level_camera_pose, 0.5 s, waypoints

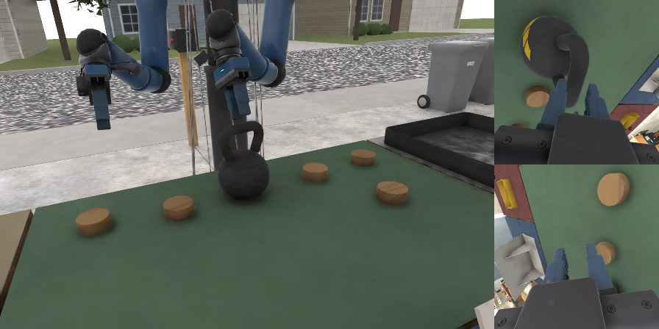R -339 196 736, 23 70 -67, -33 71 63, 28. L -25 207 801, 18 89 -42, 57 -44 -69, 27. Camera 424, -2 40 92, 100 4 0
R415549434523570433467571563028 L494552450518589458557456431027

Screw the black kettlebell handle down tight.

L493553449518589458557456431050
